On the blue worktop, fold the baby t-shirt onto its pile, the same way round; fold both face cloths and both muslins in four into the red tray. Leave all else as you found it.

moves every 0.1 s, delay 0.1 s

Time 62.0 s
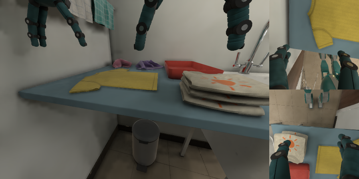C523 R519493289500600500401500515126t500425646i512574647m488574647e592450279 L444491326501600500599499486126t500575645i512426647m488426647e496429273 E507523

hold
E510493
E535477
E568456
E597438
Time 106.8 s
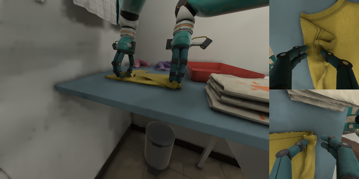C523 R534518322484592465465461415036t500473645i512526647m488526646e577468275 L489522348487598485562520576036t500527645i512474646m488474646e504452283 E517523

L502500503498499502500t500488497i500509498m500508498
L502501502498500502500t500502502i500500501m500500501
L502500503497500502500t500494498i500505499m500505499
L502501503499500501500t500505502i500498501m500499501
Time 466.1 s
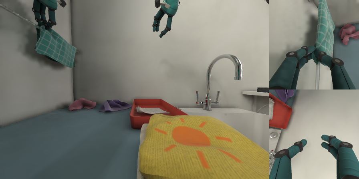C503 R535423377479554582462419544039t500471646i512528647m488528647e581446290 L394427359446569549578563497000t500508645i512494646m488495647e460422275 E497503

L500499482t500491496i500506497m500509496
L500500481t500490495i500507497e516494489
L500500481m500510496
L500500481t500489495i500508497m500511495
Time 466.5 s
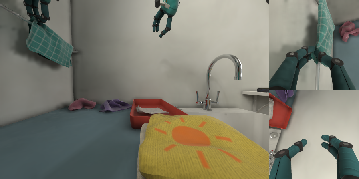C503 R535423377479554582462419544039t500471646i512528647m488528647e581446290 L393427352446569549578563497000t500507645i512495646m488495647e465421272 E497503

L500500482t500488495
L500501482t500487494i500509496m500512495
L500500482t500486493m500513494
L500500482t500485492i500510495e510501496
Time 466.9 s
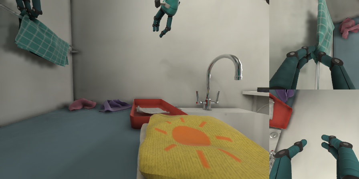C503 R535423377479554582462419544039t500471646i512528647m488528647e581446290 L393427344446569549578563497000t500507645i512495646m488495647e471419268 E497503

L500500482i500511495m500514493e510506500
L499500482t500484492m500515493e509508502
L499500483t500483491i500512494e508508502
L500500483i500513494m500516492e508507501
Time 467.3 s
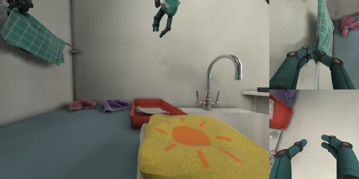C503 R535423377479554582462419544039t500471646i512528647m488528647e581446290 L393427336446569549578563497000t500507645i512495646m488495647e476421267 E497503

L500501482t500482490e508504498
L500500482t500481489i500514493m500517491e507499495
L500500482t500480489m500518491e506502498
L499499482t500480488i500515492e505505501
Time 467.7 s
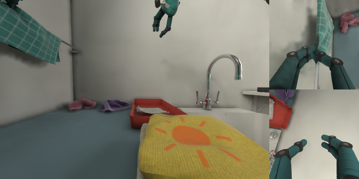C503 R535423377479554582462419544039t500471646i512528647m488528647e581446290 L393427327446569549578563497000t500507645i512495646m488495647e480423265 E497503

L499502483t500479488i500516492m500519490e505504500
L500500483499500499500t500478487e504504500
L500500482i500517491m500520489e503505502
L499501483t500477486
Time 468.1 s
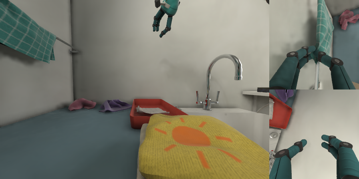C503 R535423377479554582462419544039t500471646i512528647m488528647e581446290 L392427321447569548578563497000t500507645i512495646m488495647e482424265 E497503

L499499482t500476485i500518490m500521488
L500500482e504503499
L500500482t500475484i500519490m500522488e502506503
L500501483500500499500i500519489m500523487
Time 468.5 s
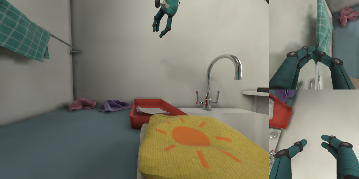C503 R535423377479554582462419544039t500471646i512528647m488528647e581446291 L392427313447569548578563496000t500506644i512495645m488495647e483425265 E497503

L499500483t500474483i500520489
L499500482
L500500482e502501499
L500500482e500504503
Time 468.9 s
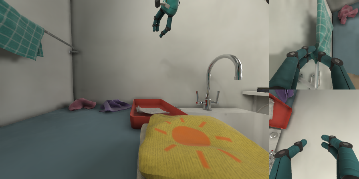C503 R535423377479554582462419544039t500471646i512528647m488528647e581446290 L392427305447570549578562497000t500506644i512496645m488495647e484425264 E497503

L499501484e501502501
L499500487500500499500e501498498
L500500490
L500500494
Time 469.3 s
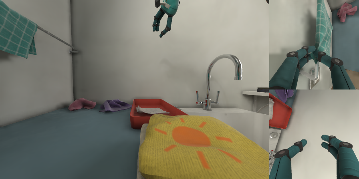C503 R535423377479554582462419544039t500471646i512528647m488528647e581446290 L391427299448570549579561497000t500506644i512496645m488495647e485426264 E497503

hold
hold
hold
hold
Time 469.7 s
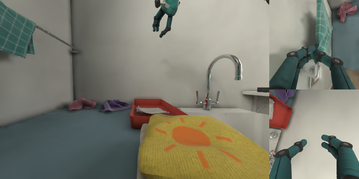C503 R535423377479554582462419544039t500471646i512528647m488528647e581446290 L391427298448570549579561497000t500506644i512496645m488495647e485426264 E497503

hold
hold
hold
hold
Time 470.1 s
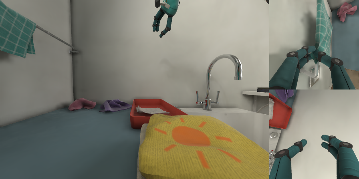C503 R535423377479554582462419544039t500471646i512528647m488528647e581446290 L391427298448570549579561497000t500506644i512496645m488495647e485426264 E497503

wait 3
L501500501
L501500502 B500500502
L502500503 B499500503
L503500504500501500500 B499500505
L504500505 B499499506
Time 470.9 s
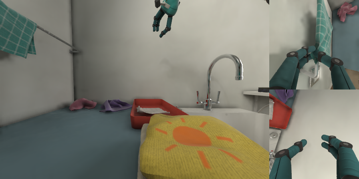C503 R535423377479554582462419544039t500471646i512528647m488528647e580446291 L392427299448570549579561496000t500506644i512496645m488495647e485426264 E497503

L504499506500502500500 B499499507
L505500508 B499500507
L506500508500502500500 B499500509
L506500509500502500500 B498499510
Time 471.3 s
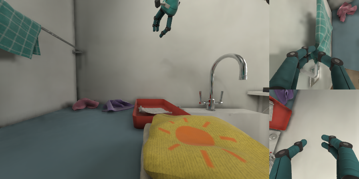C503 R535423377479554582462419544039t500471646i512528647m488528647e580446291 L394427302449570550579561494000t500506644i512496645m488496647e485427264 E497503

L507499510500502500500 B498499512
L509500511500503500500 B498499513
L509500512500503500500 B498500513
L510501513500503500500 B498500514
